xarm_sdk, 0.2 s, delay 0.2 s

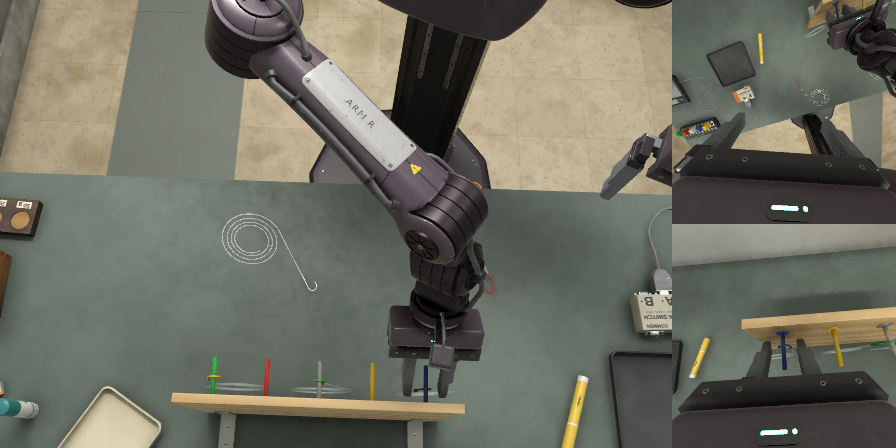R 580 205 199, 54 22 -81, 39 -92 2, 36. L 359 336 468, 0 0 -100, 0 -100 0, 110. Camera 700 132 1028, -31 -15 -94, -43 90 0
right.set_servo_cartesian([580.2, 204.7, 198.7, 178.9, -35.5, 23.9])
right.set_gripper_position(275)
left.set_servo_cartesian([359.4, 336.2, 467.7, 179.9, 0.1, 0.0])
left.set_gripper_position(850)

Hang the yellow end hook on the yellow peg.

right.set_servo_cartesian([554.0, 189.3, 226.1, 178.9, -35.7, 23.9])
right.set_gripper_position(321)
left.set_servo_cartesian([359.5, 336.4, 467.6, 180.0, 0.1, 0.0])
